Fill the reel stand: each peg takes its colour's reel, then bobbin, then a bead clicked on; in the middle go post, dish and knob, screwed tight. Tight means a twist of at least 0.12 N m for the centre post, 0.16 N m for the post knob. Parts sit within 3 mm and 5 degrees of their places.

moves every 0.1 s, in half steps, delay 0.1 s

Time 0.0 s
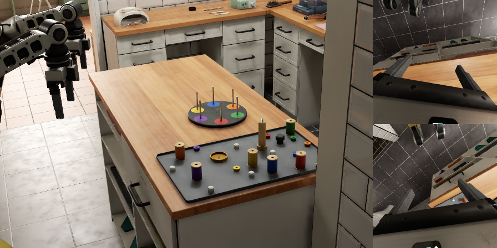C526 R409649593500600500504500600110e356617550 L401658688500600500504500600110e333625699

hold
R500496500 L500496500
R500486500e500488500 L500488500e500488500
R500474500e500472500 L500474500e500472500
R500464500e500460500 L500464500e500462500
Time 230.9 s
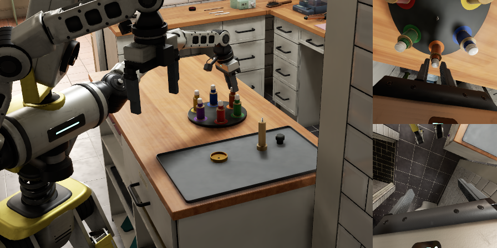C526 R479610505500600500560500580110e412578500 L536694724523597511458500591027e473630668

L507444460499486504500
L515464427495478507503
L520482407495472507500
L520496401495470507500
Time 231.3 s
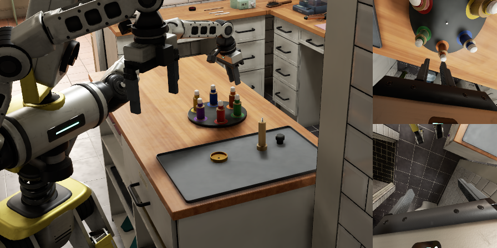C526 R479610505500600500560500580110e412579500 L537684715519597511449500586028e470618666

L518500400493470506500e512454474
L520502401493470506500e519460471
L521502399493468506500e522468470
L521502399492468505500e524476471
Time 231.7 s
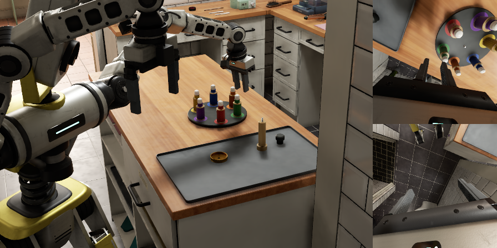C526 R479610505500600500560500580110e412578500 L542683693512599512431499572030e472607660

L521500399492470505503
L521500399492470505500
L519500398490470505500
L520500401490470503500
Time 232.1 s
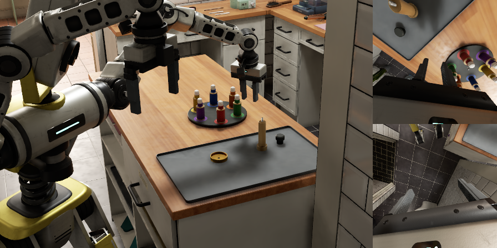C526 R479610505500600500560500580110e412578500 L546683671505600508416499554033e478602653

L520500401490470503500e530488464
L520500403490470503500e530490464
L517500421492476504500e522500481
L512500445495482502500e514508497
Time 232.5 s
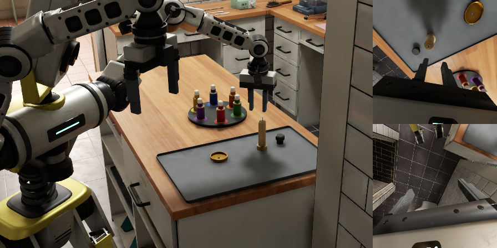C526 R479610505500600500560500580110e412578500 L550683649501600502406500534033e484600646

L506500472e505508504
L504500491498498499500e499504504
hold
L500500500
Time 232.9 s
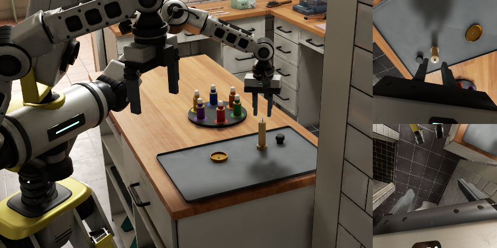C526 R479610505500600500560500580110e412578499 L552683641499600500403499526033e486601645

hold
hold
L499520502
L499540502
L499550502
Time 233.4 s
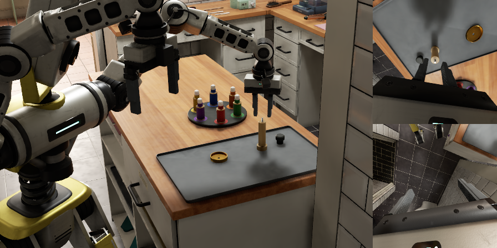C526 R479610505500600500560500580110e412578499 L552685641500600500403500526033e486602646

L500550500
L500546500
L500538500
L500522500
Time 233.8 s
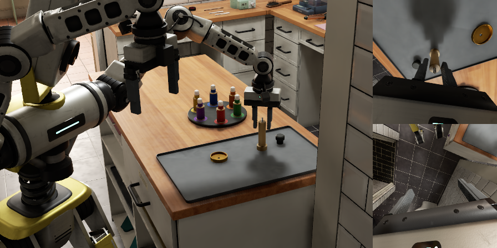C526 R479610505500600500560500580110e412578499 L552696641499600500403499526033e489607647

L500506500
hold
L500498500500500500467
hold
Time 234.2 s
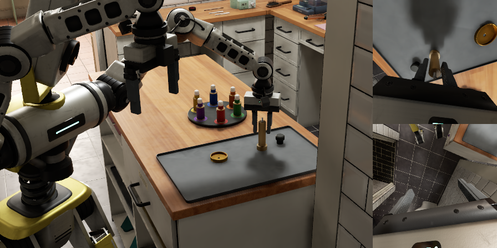C526 R479610505500600500560500580110e412578499 L552698641500600500403500526033e489608647

hold
hold
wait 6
L496470509500494500500e489478494
L490440520500488500500
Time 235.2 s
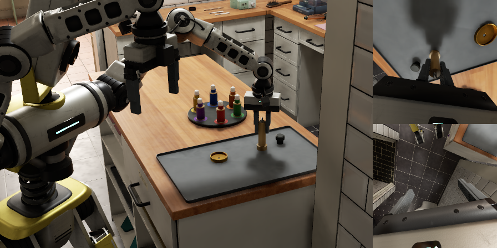C526 R479610505500600500560500580110e412578499 L552698641499600500403499525023e489608647

L481434538500480500500
L473446554500470500500
L472460562500464500500
L470472562500464500500e465492519
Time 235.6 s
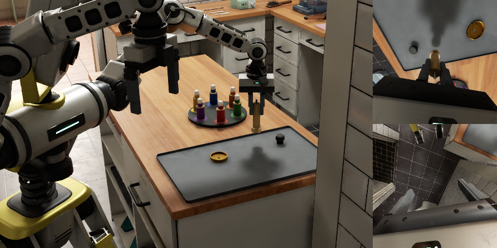C526 R479610505500600500560500580110e412578499 L547684651500600499400500507023e483601648

L470478562500464500500e469496520
L472480564502464501500e471498521
L472480564502466501500e471502521
L470482562500466500500
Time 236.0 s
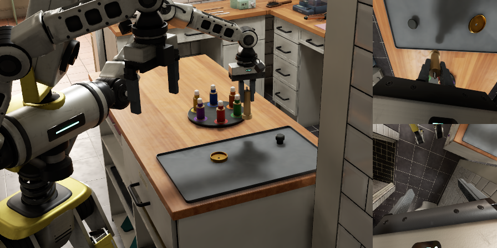C526 R479610505500600500560500580110e412578499 L541679665500600500402500479023e475599652

L470480562500464500500
L470480562501464503500e477506517
L470480562500466500500
L470482562500466500500
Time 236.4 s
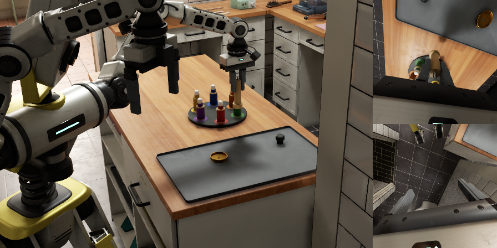C526 R479610505500600500560500580110e412578499 L535675678500600500411500454023e470600656

L470480562502464501500e484510515
L472480562502464501500e485514518
L472482562500466500500
L470482562500466500500
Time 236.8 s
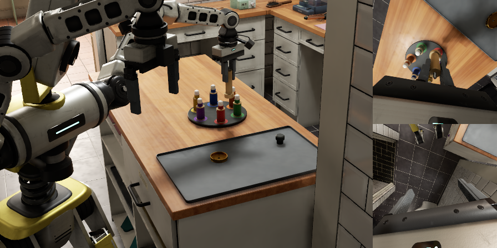C526 R479610505500600500560500580110e412578499 L528671692500600500427500432023e465602660

L470484562500464500500
L470488562500464500500e496524516
L474514558502468501500e499532519
L477542551502472501500
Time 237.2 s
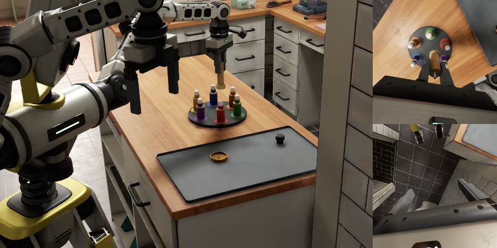C526 R479610505500600500560500580110e412578499 L522668706500600499448500414023e464606662

L486572531500482500500
L496588511
L499580502
L500556500502500501500
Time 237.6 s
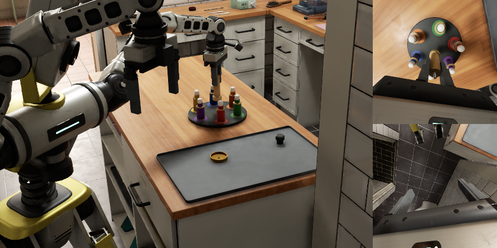C526 R479610505500600500560500580110e412578499 L519685712500600499458499409023e465614666

L499528497
L499508497
hold
hold
